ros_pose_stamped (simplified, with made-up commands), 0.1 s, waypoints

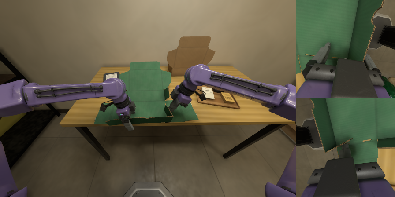R 469 -129 61, -1 34 -94, 100 2 0, 0. L 436 80 18, -2 -21 -98, -100 0 2, 93. Base. Head -1 43. Camera 130 -2 455, 73 -1 -68, -2 -100 0
right_pose: {position: {x: 0.4693, y: -0.1286, z: 0.0605}, orientation: {x: -0.691, y: -0.703, z: -0.120, w: 0.122}}
right_gripper: {position: 0.0000}
left_pose: {position: {x: 0.4360, y: 0.0797, z: 0.0180}, orientation: {x: 0.703, y: -0.703, z: 0.067, w: 0.080}}
left_gripper: {position: 0.0932}
base: {forward: 0.0000, left: 0.0000, turn_left: 0.000}
head: {pan: -0.018, tilt: 0.754}

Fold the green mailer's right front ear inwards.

right_pose: {position: {x: 0.4600, y: -0.0885, z: 0.0605}, orientation: {x: -0.689, y: -0.701, z: -0.127, w: 0.128}}
left_pose: {position: {x: 0.4355, y: 0.0787, z: 0.0061}, orientation: {x: 0.703, y: -0.703, z: 0.061, w: 0.094}}
left_gripper: {position: 0.0940}
